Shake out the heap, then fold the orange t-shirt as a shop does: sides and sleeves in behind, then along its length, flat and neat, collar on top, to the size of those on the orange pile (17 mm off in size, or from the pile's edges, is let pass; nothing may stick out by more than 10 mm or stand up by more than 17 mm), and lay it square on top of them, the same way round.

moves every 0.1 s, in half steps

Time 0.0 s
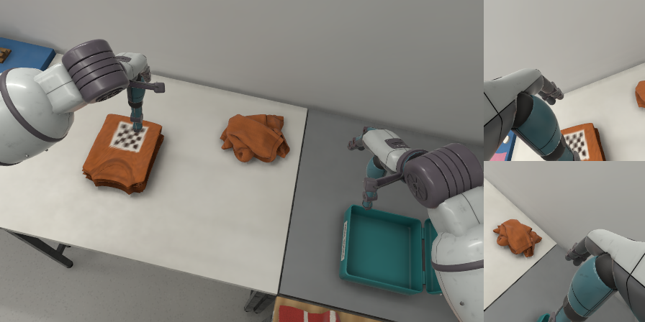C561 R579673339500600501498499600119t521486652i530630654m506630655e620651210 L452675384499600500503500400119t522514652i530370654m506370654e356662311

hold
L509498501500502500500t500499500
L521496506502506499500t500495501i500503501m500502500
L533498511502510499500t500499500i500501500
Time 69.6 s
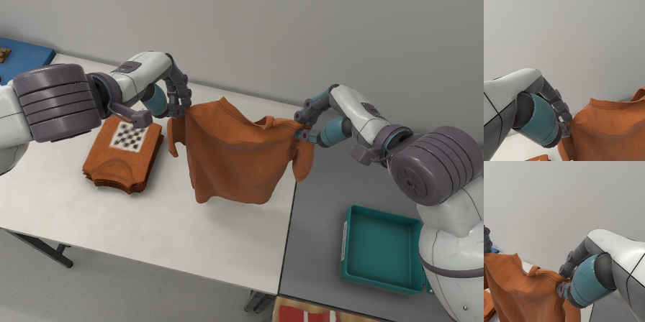C561 R538636342449584519505481598000t521552651i531567654m506566653e619658225 L480637353537592512481520404000t522448651i530430654m506434651e348634300

R495448476504504499500 L491446486503508495500
R495452478504504499500 L492450488503508495500
R496456480502504499500 L494454487503508495500e490486488
R497460484502504499500 L495460489503506495500e493486490
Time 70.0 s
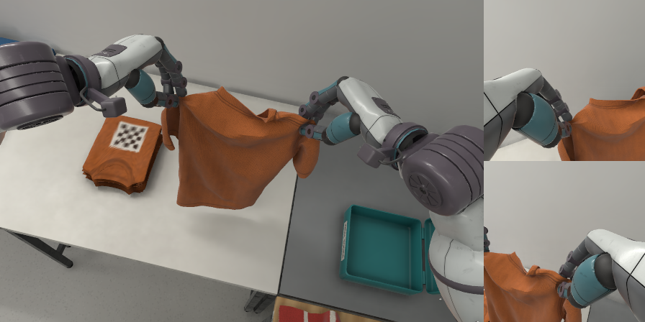C561 R537625337450584523508479597000t521552651i531567654m506566653e619655225 L478626350541590511476523406000t522448651i530430654m506434651e347632299

R499464490 L496462495503504495500
R505466515502502499500 L503464518
R508476533 L509474535
R501518502 L501518502
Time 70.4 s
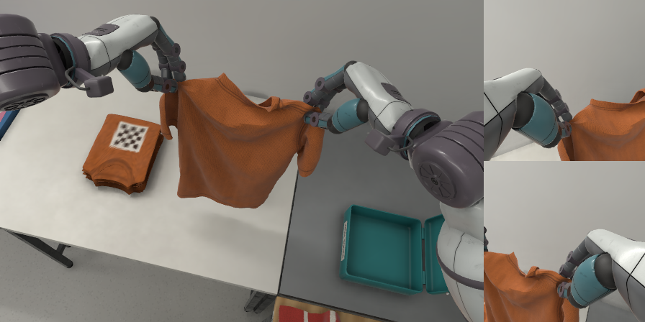C561 R538618339451584524510477597000t521552651i531567654m506566653e617650227 L479618353543589511475524406000t522448651i530430654m506434651e349630299

R490552453 L490552453
R484522429 L482524430e463504482
R485472440 L485474440e483478480
R498452494 L498452494e513476496
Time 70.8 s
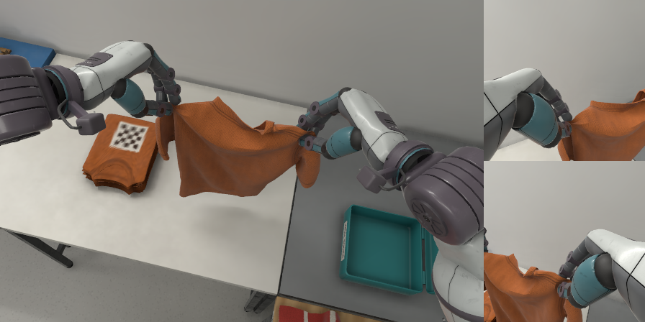C561 R535621328451583525510477597000t521552651i531567654m506566653e619656222 L476621342544589512475525406000t522448651i530430654m506434651e343631296

R513460557 L513462555e535486512
R519492588 L521490588e539496519
R518520578 L518518578e527512519
R504542513 L504540511e494524508
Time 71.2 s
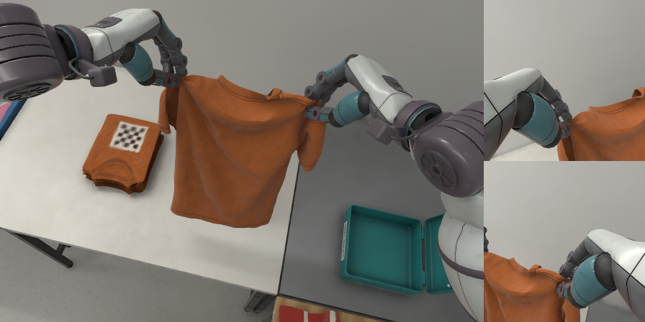C561 R538617340451584524509478597000t521552651i531567654m506566653e617649228 L479617354543590511475523406000t522448651i530430654m506434651e350630299

R488548447 L488548447502500499500e462522491
R481514418 L479514419e461502481
R484474429 L482474430e479480479
R494464481 L496466480
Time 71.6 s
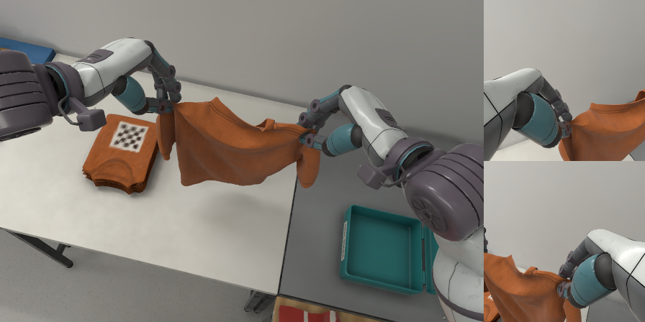C561 R536621329451583525510476597000t521552651i531567654m506566653e619656222 L476621342543589512475525407000t522448651i530430654m506434651e343631296

R506478527 L506480527
R509502543 L511502543
R508516531 L508516531
R503510510 L504510511
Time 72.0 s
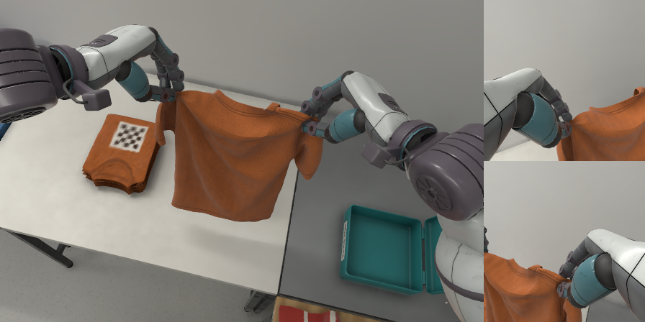C561 R537620335451584524510478597000t521552651i531567654m506566653e618653225 L478620348543590511474524406000t522448651i530430654m506434651e346631298

R499500498
L499498496
hold
hold
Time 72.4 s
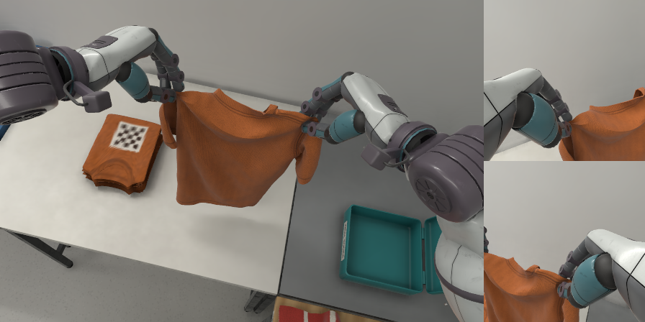C561 R537620335451584524510477597000t521552651i531567654m506566653e618653224 L478620348543590511475524406000t522448651i530430654m506434651e346631298

hold
hold
hold
hold
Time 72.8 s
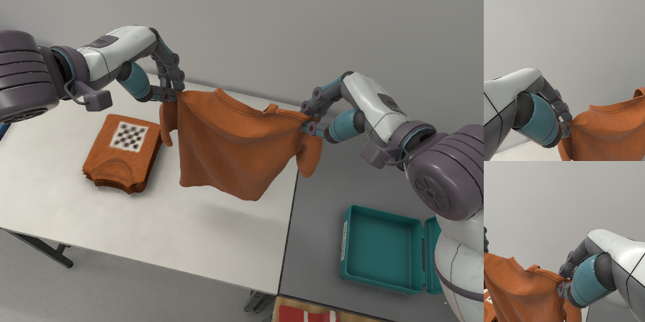C561 R537621335451584524510477597000t521552651i531567654m506566653e618653225 L478621349543590511475524406000t522448651i530430654m506434651e346631298

hold
hold
hold
hold
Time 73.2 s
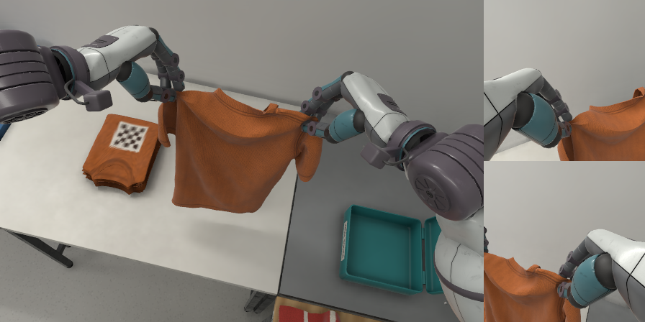C561 R537621335451584524510477597000t521552651i531567654m506566653e618653225 L478621349543590511475524406000t522448651i530430654m506434651e346631298

hold
hold
hold
hold
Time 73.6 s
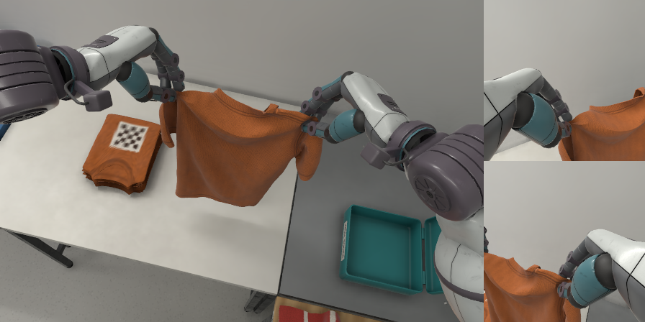C561 R537621335451584524510477597000t521552651i531567654m506566653e618653224 L478621349543590511475524406000t522448651i530430654m506434651e346631298

hold
hold
hold
hold
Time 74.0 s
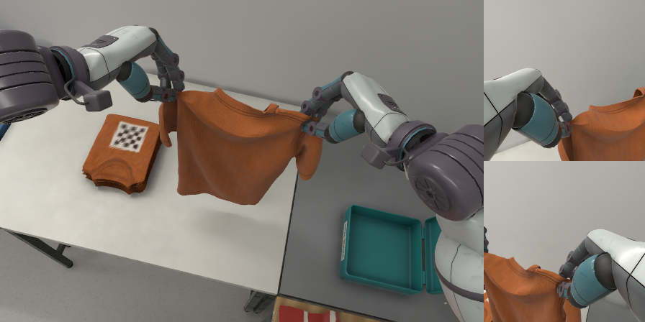C561 R537621335451584524510477597000t521552651i531567654m506566653e618653224 L478621349543590511475524406000t522448651i530430654m506434651e346631298

hold
hold
hold
hold
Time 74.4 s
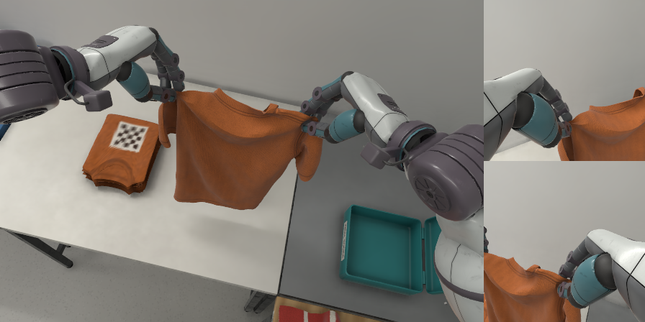C561 R537621335451584524510477597000t521552651i531567654m506566653e618653225 L478621349543590511475524406000t522448651i530430654m506434651e346631298

hold
hold
hold
hold
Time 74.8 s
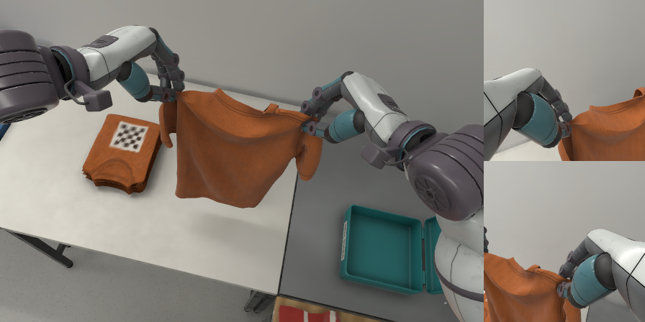C561 R537621335451584524510477597000t521552651i531567654m506566653e618653225 L478621349543590511475524406000t522448651i530430654m506434651e346631298

hold
hold
hold
R495504478499496503500 L493502479497506499500
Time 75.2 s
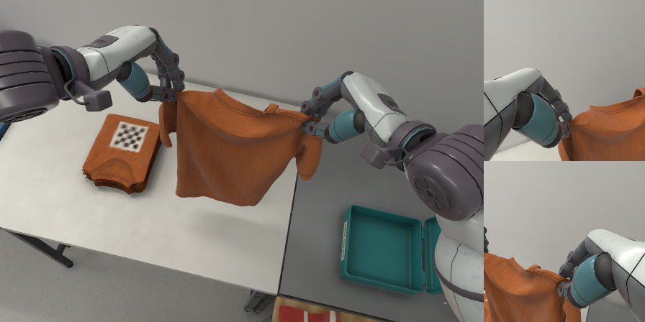C561 R537621335451584524510477597000t521552651i531567654m506566653e618653225 L478621349543590511475524406000t522448651i530430654m506434651e346631298

R493508456497490503500 L488506455495512497500
R489508437495486504500 L483508438493514498500e467516489
R484508428495484504500 L482506428492516496500e464512484
R483510419495482504500 L479508421490520495500
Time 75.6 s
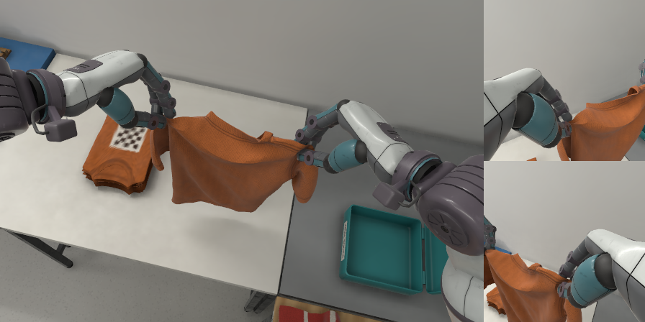C561 R534623323447583518501480598000t521552651i531567654m506566653e620658219 L475622336546589503466521408000t522448651i530430654m506434651e340634296

R481510414493480504500 L478510415490522495500
R482512409491478505500 L477512413488522495500
R482514407491476505500 L476512409488522495500e462530487
R482516407492476507500 L477514407488524495500e464526484
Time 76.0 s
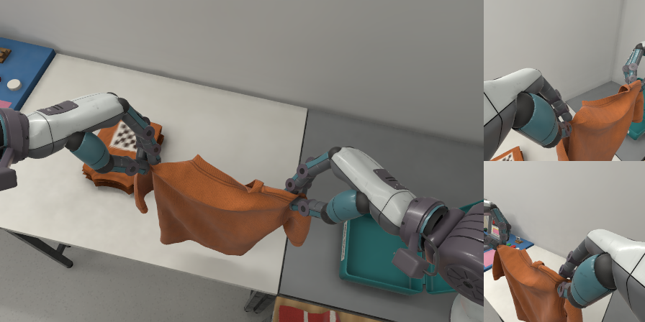C561 R530626303443582506487484598000t521552651i531567654m506566653e622666213 L470625317549587490453516413000t522448651i530430654m506434651e331641293

R482516409492476507500 L478514408488524495500
R481518414491478505500 L478516415486524496500
R482520422490478503500 L479518421489524497500
R485522431490480503500 L483520432489522497500
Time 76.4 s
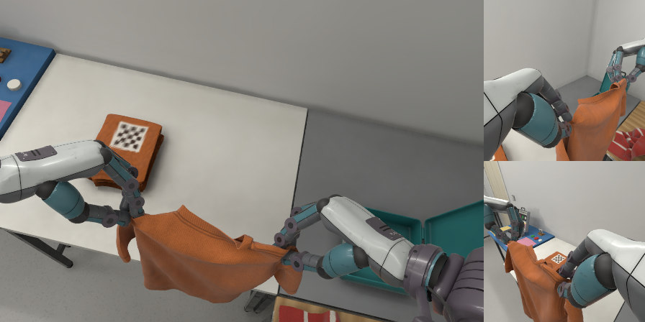C561 R526630281440580491471489595000t521552651i531567654m506566653e623674207 L465628295549583474438512422000t522448651i530430654m506434651e325648291

R488522441492480502500 L486520442489520499500e484524495
R490524455494482502500 L490522455492518500500
R494528466494486500500 L492524467494514502500
R493538479493486498500 L496534480494512502500
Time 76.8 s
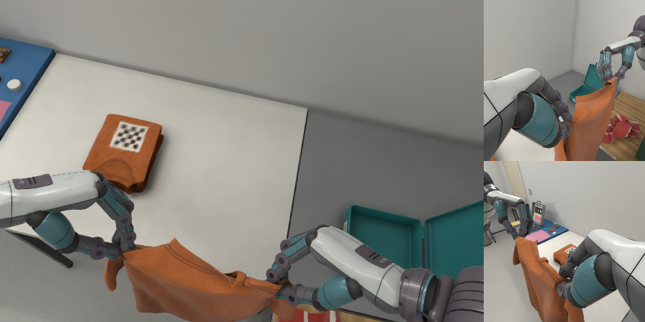C561 R524636272442579481460493591000t521552651i531567654m506566653e623679204 L463634286545582464430508429000t522448651i530430654m506434651e322653290

R495548489493488498500e500518481 L498546488495512504500
R498562494494490500500e499528471 L500562492495512504500
R498576492496490499500 L500574494495510504500
R498586492495490497500 L500586494495510506500
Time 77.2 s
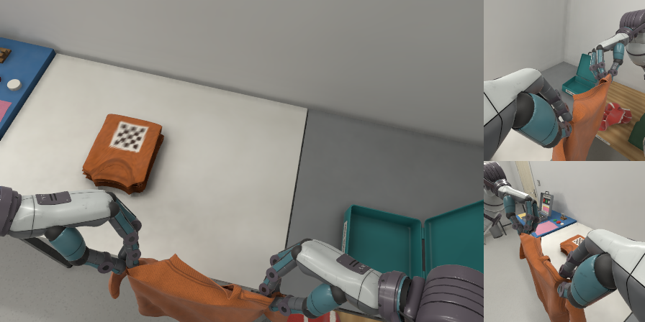C561 R523651270444578473453497588000t521552651i531567654m506567653e623686198 L463648284540582458424503435000t522448651i530430654m506434651e321662291

R498590494497490497500 L499590496497508505500e489550497
R498592494497492497500 L499594496497508503500e485550492
R498588494497494499500 L499590496499506503500
R499580496497496499500 L499584496499504503500
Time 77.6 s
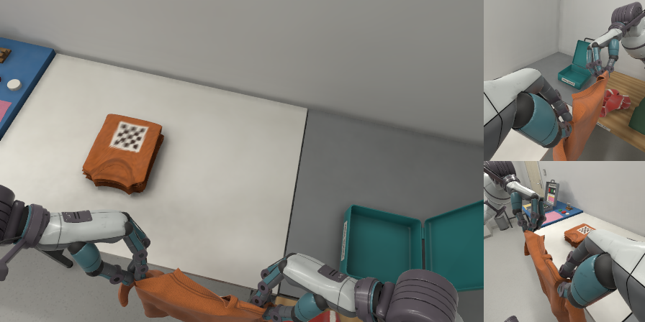C561 R523669268447578468448499586000t521552651i531567654m506567653e621696191 L462666283536582455421501439000t522448651i530430654m506434651e318673290

R500574500499498498500 L501576497
R502564508501500497500 L502564508
R503554516501502497500e496510474 L503556518503500501500
R507548529503506495500e498500486 L506552534503498503500
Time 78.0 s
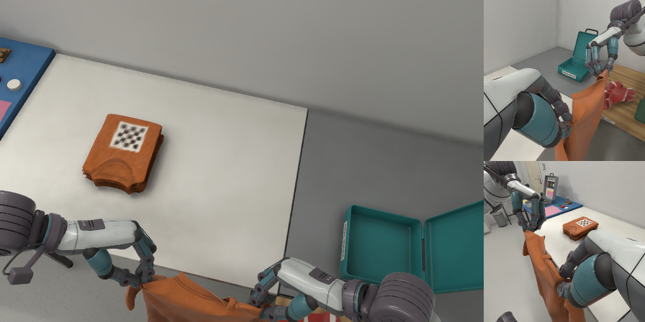C561 R523683270447579468448500585000t521552651i531567654m506567653e619701184 L463681284534582454420500440000t522448651i530430654m506434651e317682289

R511546541503508495500e500494494 L510548545503496503500
R513544555503510495500e504490501 L513546557505494503500
R515542562504512492500 L516544564505494503500
R516540566504512492500 L518542570505494503500e514512512
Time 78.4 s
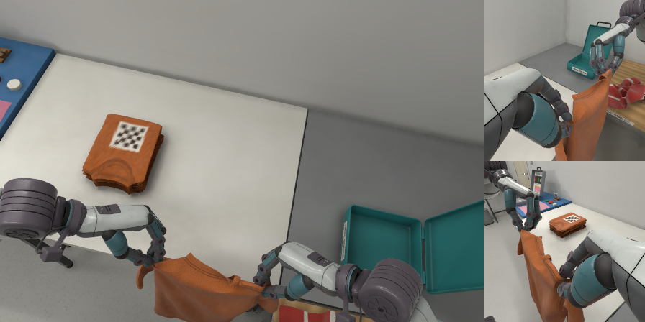C561 R526694283449582474455501589000t521552651i531567654m506567653e620698185 L466692298534584458422500437000t522448651i530430654m506434651e319687290

R514538567504514492500 L518540572506494505500
R514536567506514492500 L518538570506492505500
R516536564506512494500 L517538568505492503500
R515536562505510494500 L514538565507494502500
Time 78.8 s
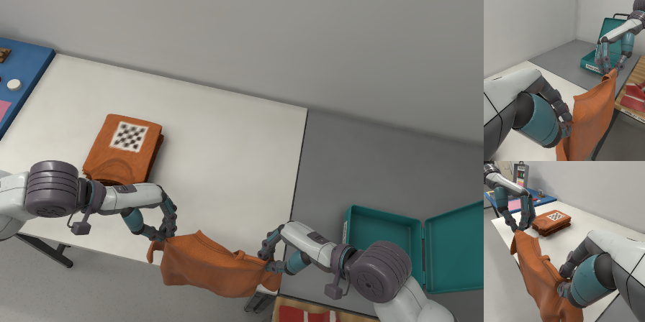C561 R530702298451585480462500593000t521552651i531567654m506567653e621694190 L470701313533586462426500433000t522448651i530430654m506434651e324690294

R515536560503510495500 L514540565508492504500
R513536563505510494500 L516538564506492505500e521506514
R514536565505510494500 L518536566506492505500e522504516
R516536566505510494500 L517536568508490504500e524508516
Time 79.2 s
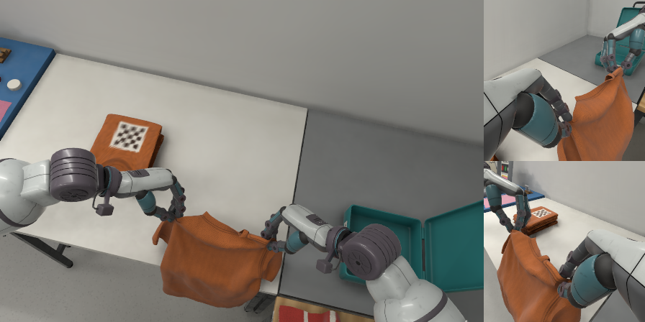C561 R533710312453587484468500595000t521552651i531567654m506567653e622688197 L473710328532589467429500429000t522448651i530430654m506434651e329692297

R517534568505510494500 L517536568508490504500e524510516
R515532569505510494500 L517534568508490504500e526508515
R515532569502510493500 L517534568506492505500e528508516
R514528567502508493500 L517532568506492505500e531508518
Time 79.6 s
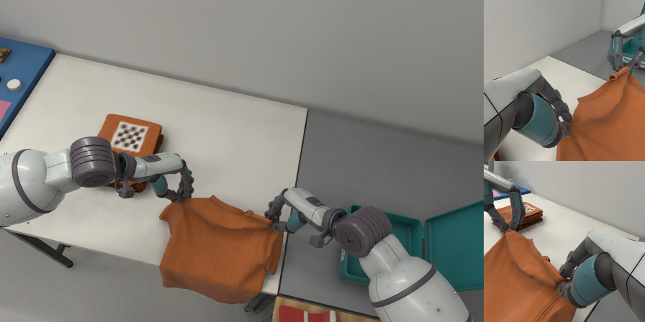C561 R536718326456589488474500597000t521552651i531567654m506567653e623681206 L476717343531591472434500425000t522448651i530430654m506434651e335694301

R514528565503508495500 L516530566506490505500e531504518
R516526564503508495500 L516526564506490505500e531502518
R515522562502508493500 L517522560504492505500e531498518
R513518561500508494500 L515522560504492505500
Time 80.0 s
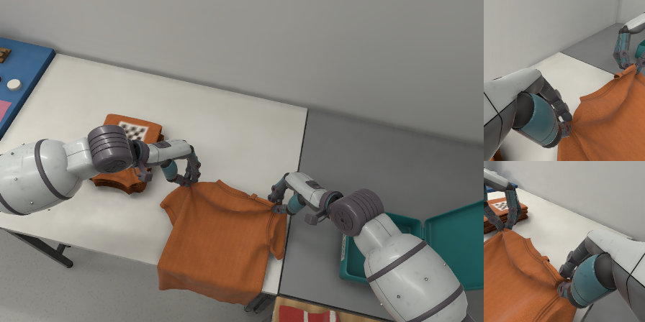C561 R540723340459591490479501598000t521552651i531567654m506567653e622675217 L480723357529593476438499421000t522448651i530430654m506434651e342695305

R513518561500508494500 L515518560502494506500
R515520562500506494500 L515518560502494506500
R513518563500506494500 L517518562502492506500
R513516563498508492500 L517518562502492506500e541490519
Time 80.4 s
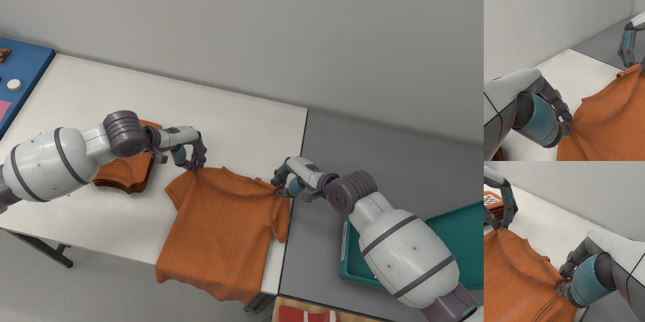C561 R542727352461592491483503598000t521552651i531567654m506567653e620668229 L482727369526594478442497419000t522448651i530430654m506434651e351695309

R513516563498508492500e484478555 L515516562502492508500
R513516561498508494500 L515514560502492508500
R514516558498508494500 L515516556502494506500
R513514555500506494500 L514514552502494506500
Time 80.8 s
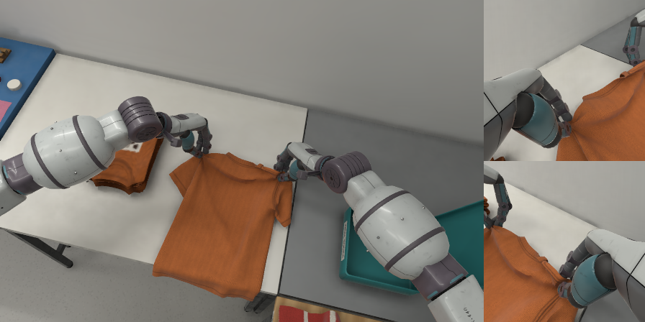C561 R546731367465593490489506599000t521552651i531567654m506567653e615663241 L486731383522595479446494416000t522448651i530430654m506434651e361693313

R512514551500506492500 L514514550502494506500
R510510545498506494500 L512510545502494506500
R508508539499504496500 L510510539501494504500
R508508531499504496500 L508508531501496504500
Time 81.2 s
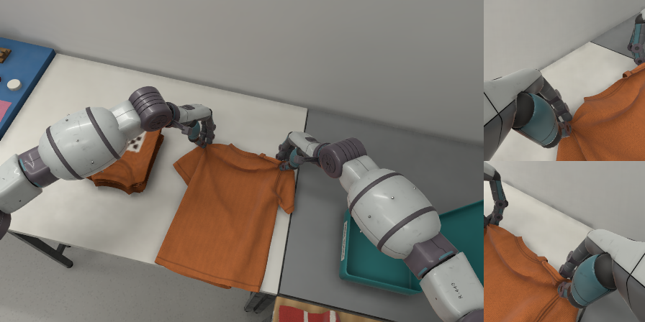C561 R548734376468594490492508599000t521552651i531567654m506567653e611660251 L488734393520596480450492414000t522448651i530430654m506434651e370692316

R505506524 L507506523501496504500e523488507
R504504513501502497500 L504502513
hold
hold
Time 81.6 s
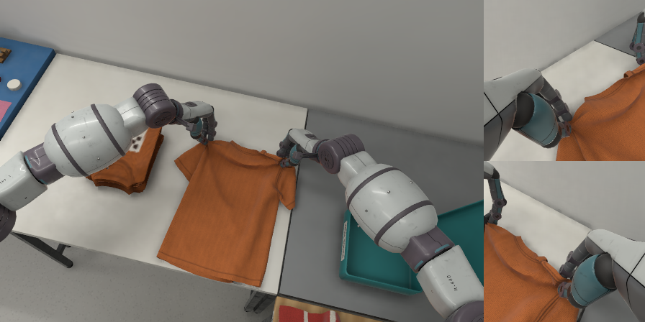C561 R548734379469595490494508599000t521552651i531567654m506567653e610659254 L489734395519596480451491413000t522448651i530430654m506434651e373691316

hold
hold
hold
hold
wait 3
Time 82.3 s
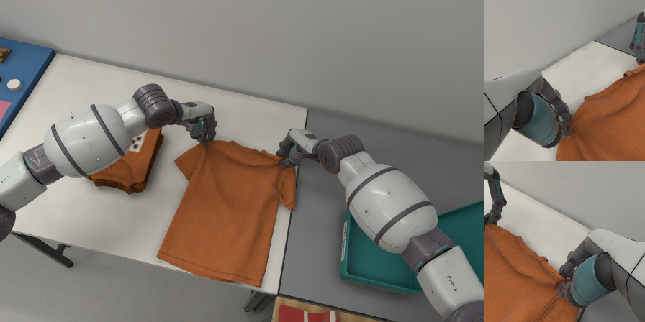C561 R548734379469595491494508599000t521552651i531567654m506567653e610659254 L489734395519596480451492413000t522448651i530430654m506434651e373691316

R500494506494496494500 L499498504497504505500
R498490513488492487500 L501496510497508509500
R497484518484488482500 L504496511495512512500
R497484518482486476500 L504496511494512514500
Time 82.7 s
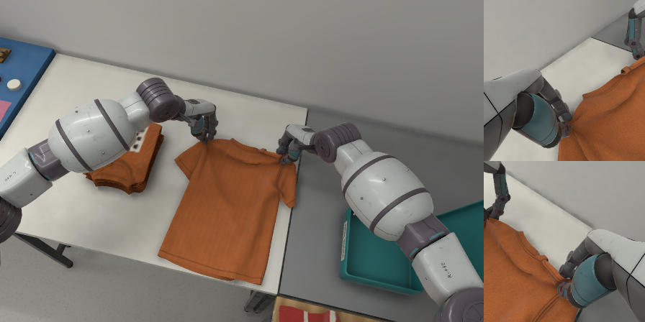C561 R548733380476596484491514599000t521552651i531567654m506567653e606655260 L489734396514597478448488415000t522448651i530430654m506434651e378689318

R496482520480486475500 L504492513495514516500
R496480520480486475500 L503492516495514518500
R496482520480486477500 L503496516495512518500
R498484520481486479500e449480558 L504496513495512516500
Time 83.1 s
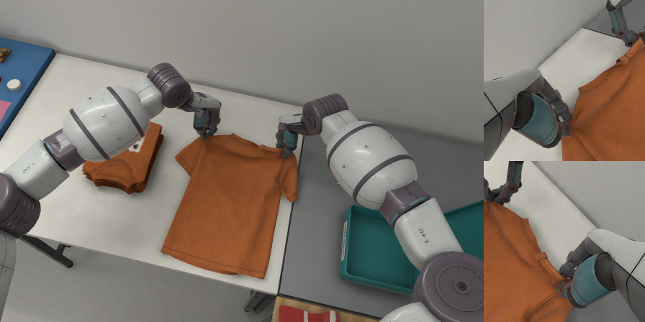C561 R548729384497594467484533593000t521552651i531567654m506567653e595648273 L489732400497596472442476422000t522448651i530430654m506434651e390684319

R500488519484488482500 L506496513496510514500
R499494517490492487500 L504498513498508513500
R502502512493494492500 L504502511499506511500
R503506510494494495500 L503504510501506510500
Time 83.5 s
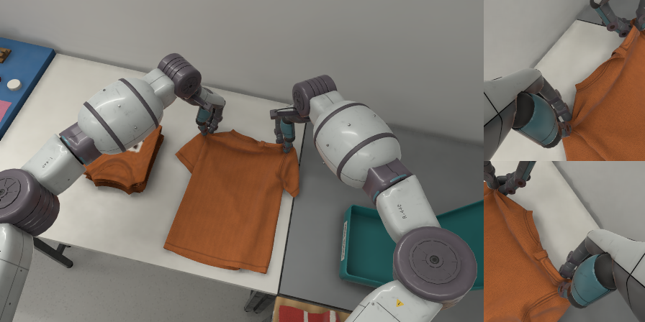C561 R549727387509590458481543588000t521552651i531567654m506567653e587646281 L489732402487595470439469427000t522448651i530430654m506434651e401681320

R502514512 L505508509500506508500
R502522512497496499500 L504512511500504508500
R502528512 L504518511502502508500
R501528510497498499500 L503518510502502508500
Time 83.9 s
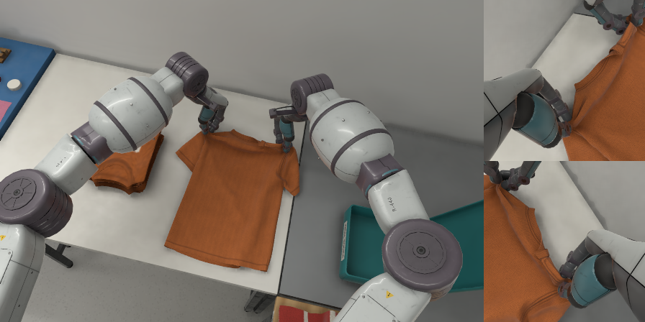C561 R549731389511589456479545587000t521552651i531567654m506567653e584648285 L489734404481594471439465429000t522448651i530430654m506434651e408680319

R502528508497498499500 L502516508502504506500
R502524508498498501500 L502514508501502504500
R502520508498498501500 L502514508501502504500
R502518506 L504512505501502504500
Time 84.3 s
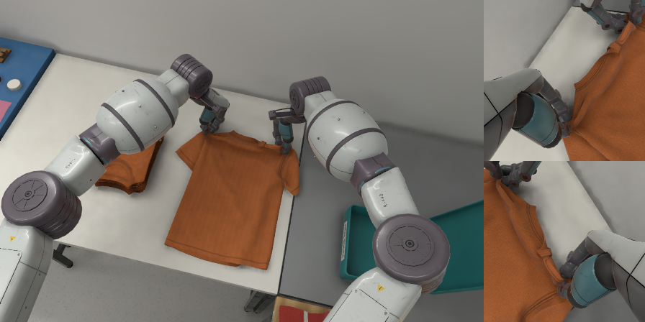C561 R550737391512588455478547586000t521552651i531567654m506567653e582651288 L490738406477593472439463430000t522448651i530430654m506434651e412681319

R501510504500498500500
hold
hold
hold
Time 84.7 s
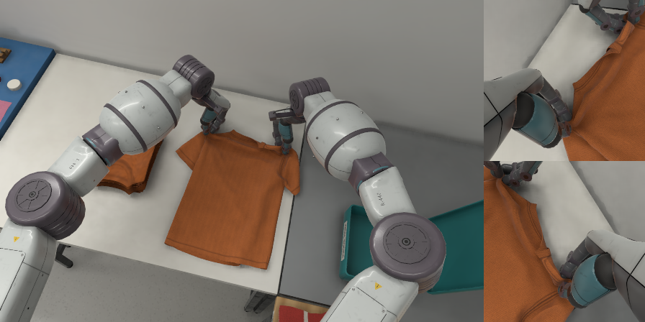C561 R550738392512588455477547585000t521552651i531567654m506567653e582652289 L490739407476593472439463430000t522448651i530430654m506434651e413681318

L501500502
hold
L500500500498500501500
hold
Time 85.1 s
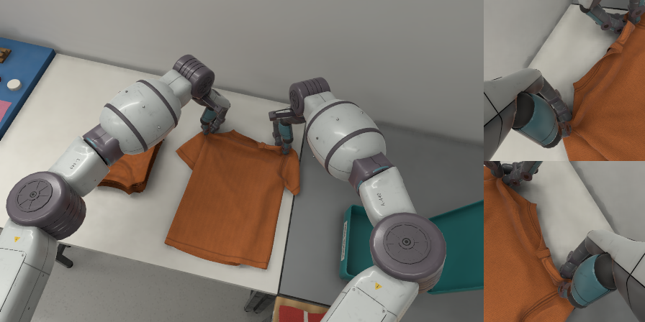C561 R550738392512588455477547585000t521552651i531567654m506567653e582652289 L490739407475593472439463430000t522448651i530430654m506434651e414681318

hold
hold
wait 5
R498500501t503516494i498487495m500496498 L501500502t502484494i499515495m500501500
R499498503t502506498i498494498m500499500 L503500503t501494498i499507497m500498501
